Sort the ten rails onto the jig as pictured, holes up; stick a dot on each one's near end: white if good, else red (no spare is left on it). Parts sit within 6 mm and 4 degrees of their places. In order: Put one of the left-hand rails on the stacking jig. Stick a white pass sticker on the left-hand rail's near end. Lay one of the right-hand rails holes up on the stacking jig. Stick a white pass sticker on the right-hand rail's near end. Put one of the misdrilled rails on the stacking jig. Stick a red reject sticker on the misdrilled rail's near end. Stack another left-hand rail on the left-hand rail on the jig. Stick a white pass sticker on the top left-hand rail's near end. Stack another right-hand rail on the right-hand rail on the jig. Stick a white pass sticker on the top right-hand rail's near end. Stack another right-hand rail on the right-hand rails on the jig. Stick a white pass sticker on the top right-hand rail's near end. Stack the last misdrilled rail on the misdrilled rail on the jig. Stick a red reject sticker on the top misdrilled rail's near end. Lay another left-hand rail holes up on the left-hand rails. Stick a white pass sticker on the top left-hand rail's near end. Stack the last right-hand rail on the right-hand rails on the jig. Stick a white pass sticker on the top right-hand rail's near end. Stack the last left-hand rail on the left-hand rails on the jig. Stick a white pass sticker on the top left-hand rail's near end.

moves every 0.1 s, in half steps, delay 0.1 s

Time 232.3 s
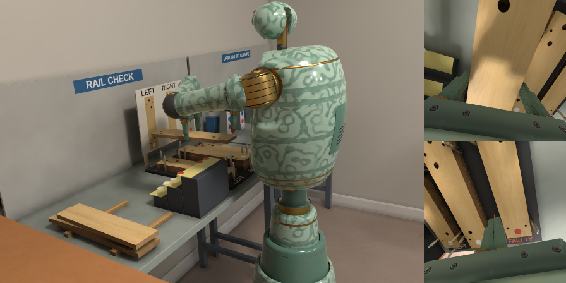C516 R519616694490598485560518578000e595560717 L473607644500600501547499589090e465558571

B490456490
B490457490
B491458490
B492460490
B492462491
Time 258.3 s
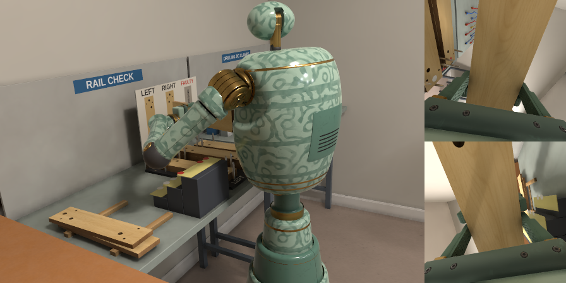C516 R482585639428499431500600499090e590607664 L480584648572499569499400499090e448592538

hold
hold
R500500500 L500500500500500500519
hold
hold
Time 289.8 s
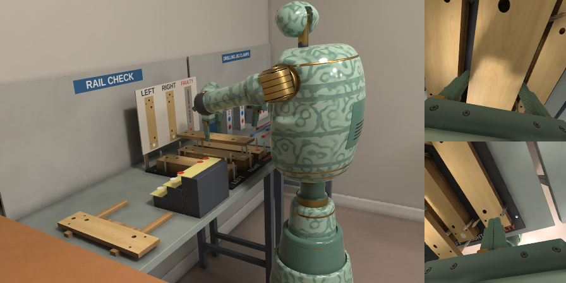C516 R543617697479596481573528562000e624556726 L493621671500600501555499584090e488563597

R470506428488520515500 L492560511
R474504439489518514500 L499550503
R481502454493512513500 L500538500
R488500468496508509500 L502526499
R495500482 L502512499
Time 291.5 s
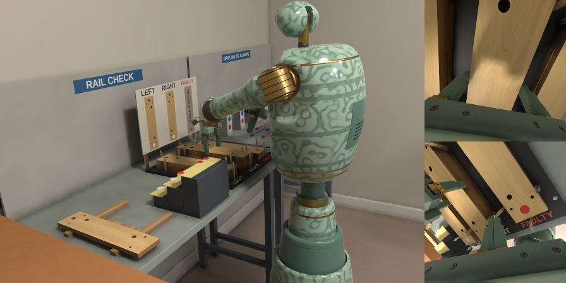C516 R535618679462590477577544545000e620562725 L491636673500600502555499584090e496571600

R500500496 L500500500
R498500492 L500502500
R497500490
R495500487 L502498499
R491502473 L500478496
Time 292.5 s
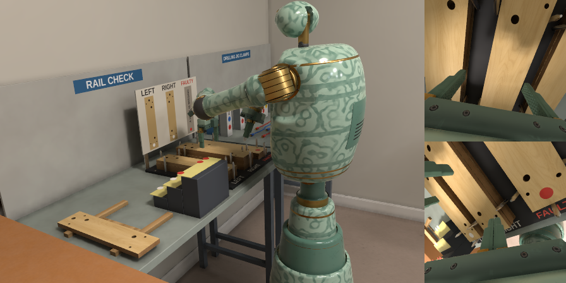C516 R529620663462590477577544545000e607569723 L486623666500600502555499584109e488567594

R470514423 L451442421
R474520444500500500500 L459450431
R481528467 L469462448
R490530485 L479474463
R497520495 L489486479
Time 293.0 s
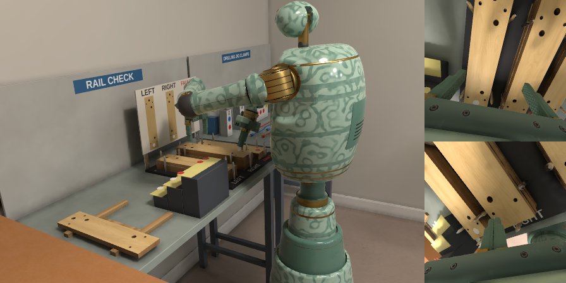C516 R522626647462590477578544545000e590578715 L475609648500600502555498584109e475559575

R499506498500500500500 L496494493
hold
hold
R503500501500500500512
hold
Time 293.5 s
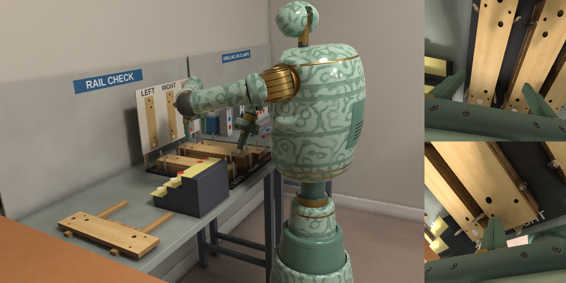C516 R522628647463590477578544545001e589580714 L474608647500600501555499584109e474558573

R500498500
hold
R502500499
R508504503
R514510506
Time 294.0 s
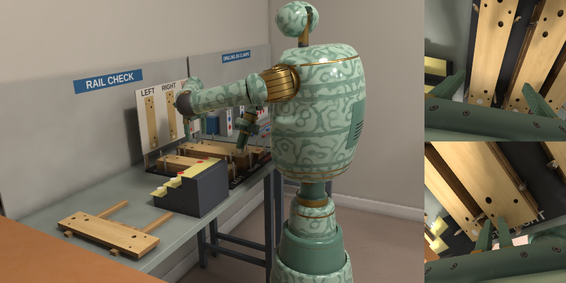C516 R522628647463590477578544545012e589580714 L474608647500600501555499584109e474558573

R516512510504500494500
R515512508508500485500
R512512505513500478500
R509512504517500471500
R506510504520500468500
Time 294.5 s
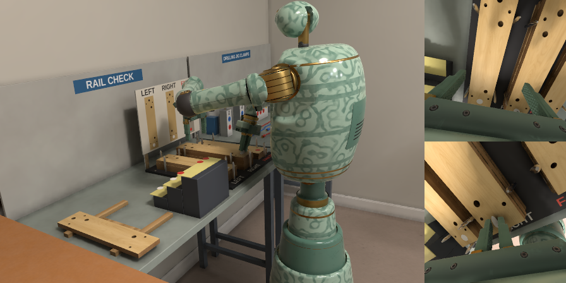C516 R526631649474595484582530548012e587579714 L474608647500600501555499584109e474558573

R506508504518500469500
R506506504516500474500
R508506503513500478500
R506508504511500481500
R504510503509500487500
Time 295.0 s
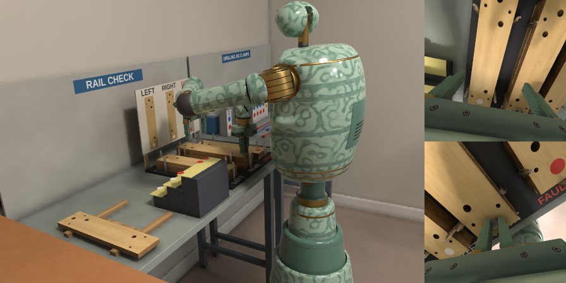C516 R527634651500600499586501550012e572573709 L474608647500600501555499584109e474558573

R502506499
hold
hold
R499490498495496507500
R497470499489492514500
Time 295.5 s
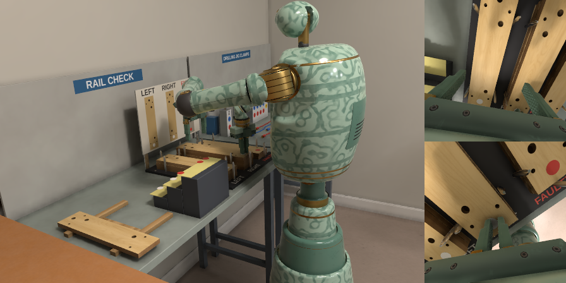C516 R527634651503600501586497551012e568571707 L474608647500600501555499584109e474558573

R496448504485482523500
R495436512482472527500
R494442528480460523500
R494452541480450519500
R497458542481450516500
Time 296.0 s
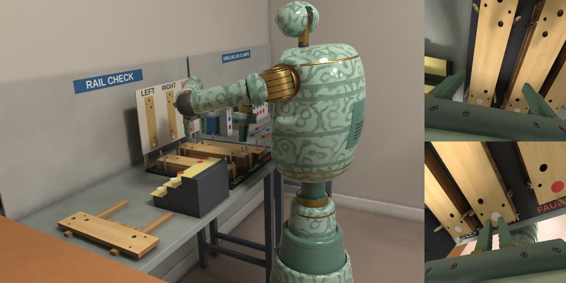C516 R526620655485597483568523569012e581569716 L474608647500600501555499584109e474558573

R499464538484454513500
R499472530487464509500
R498480519491476505500
R500490509496488502500
R502496504498496501500
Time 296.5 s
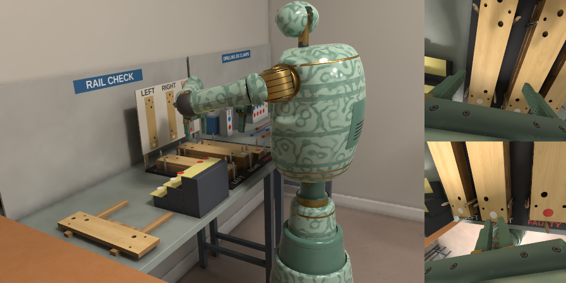C516 R525612663485593466540537584012e593567722 L474608647500600501555499584109e474558573

R502500499
hold
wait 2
B500502501
B502507502
B504515504
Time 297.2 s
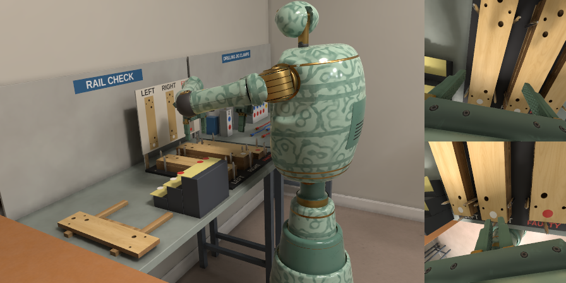C516 R525612663485592465539538584012e594567722 L474608646500600501555499584109e474558573

B506524507
B507532510
B509539512
B510545514
B512551516
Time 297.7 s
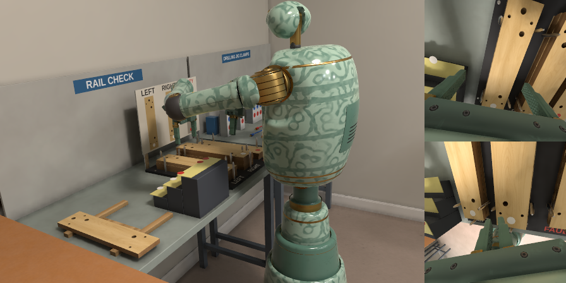C516 R513612651486592465536538585012e579567711 L462608633500600501552499585109e464558559

B513556517
B514560518
B514564520
B515566521
B515568521
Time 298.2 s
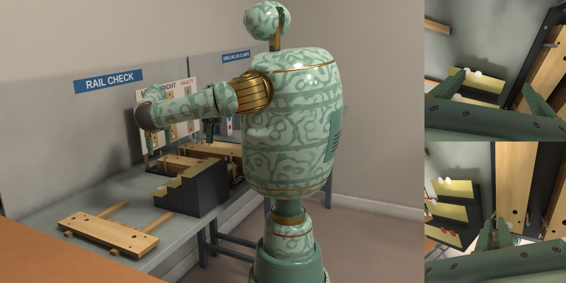C516 R486612623488592464531538587012e548567688 L437608601500600501546499589109e444558528

B515569521
B515568521
B515566520
B514563519
B513560518
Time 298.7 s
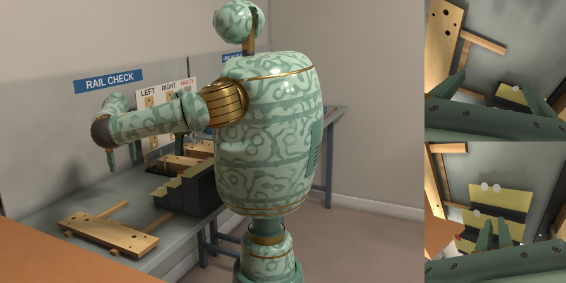C516 R457612587491593463524538590012e514567657 L410608561500600501539499592109e423558489

B513555517
B512550516
B510545514
B509538512
B507530509
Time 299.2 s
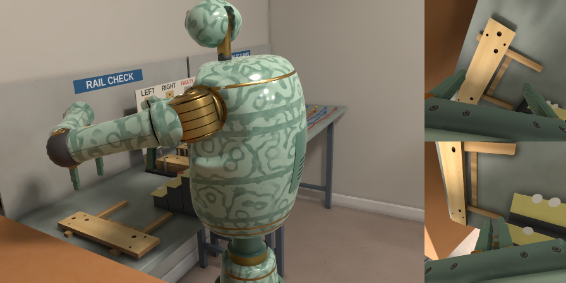C516 R435612555494593463518538591012e486567627 L389608527500600501533499594109e406558453

B505523507
B504515504
B502507502
hold
hold
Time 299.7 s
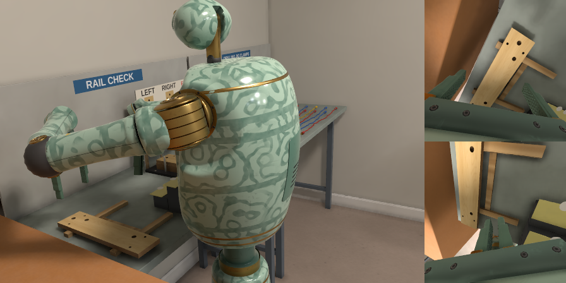C516 R429612545495593463516538591012e480567620 L384608516500600502531499595109e403558446

hold
hold
R503498514500492500508 L504504498500502500500
R506496535498482501500 L510508502500504500500
R507494555498474501500 L513512503500506500500
